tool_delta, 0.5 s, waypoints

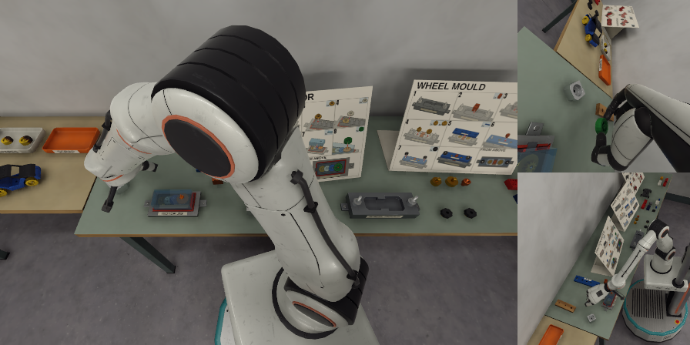R -365 648 474, 22 86 47, -88 -4 47, 19, tips 24 38 155, 25 92 157, 9 64 89, -14 60 80, -31 59 72. Camera 1523, 0 83 55, 100 0 0

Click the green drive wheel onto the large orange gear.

R500382484516500518485t501506499i501494498m500500500r500501500l501500500
